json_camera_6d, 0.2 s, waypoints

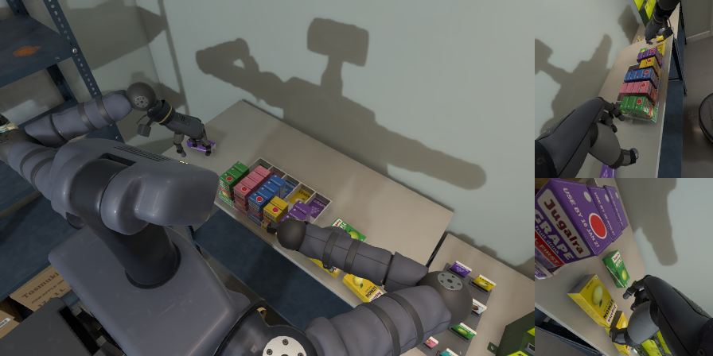R 191 217 885, 40 80 45, 63 -60 49, 38, tips 15 10 124, 15 82 125, 7 44 74, -10 40 66, -21 39 59. L -215 -75 974, 1 64 77, -100 4 -2, 37, tips 15 -11 124, 15 -83 125, 6 -43 74, -10 -40 66, -22 -39 59. Camera 877, -1 -64 -77
{"right": {"position": [0.191, 0.217, 0.885], "rotation": [-0.663, -0.085, 0.744, 0.631, -0.597, 0.495], "gripper": 0.038, "thumb": [0.015, 0.010, 0.124], "index": [0.015, 0.082, 0.125], "middle": [0.007, 0.044, 0.074], "ring": [-0.010, 0.040, 0.066], "little": [-0.021, 0.039, 0.059]}, "left": {"position": [-0.215, -0.075, 0.974], "rotation": [0.041, 0.766, -0.642, -0.999, 0.037, -0.019], "gripper": 0.037, "thumb": [0.015, -0.011, 0.124], "index": [0.015, -0.083, 0.125], "middle": [0.006, -0.043, 0.074], "ring": [-0.010, -0.040, 0.066], "little": [-0.022, -0.039, 0.059]}}

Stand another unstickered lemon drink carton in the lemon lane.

{"right": {"position": [0.189, 0.229, 0.896], "rotation": [-0.635, -0.084, 0.768, 0.659, -0.578, 0.482], "gripper": 0.037, "thumb": [0.015, 0.010, 0.124], "index": [0.015, 0.083, 0.125], "middle": [0.007, 0.043, 0.073], "ring": [-0.010, 0.040, 0.066], "little": [-0.021, 0.040, 0.059]}, "left": {"position": [-0.215, -0.075, 0.974], "rotation": [0.039, 0.765, -0.642, -0.999, 0.036, -0.018], "gripper": 0.037, "thumb": [0.015, -0.011, 0.124], "index": [0.015, -0.083, 0.125], "middle": [0.006, -0.044, 0.073], "ring": [-0.010, -0.041, 0.065], "little": [-0.021, -0.039, 0.058]}}
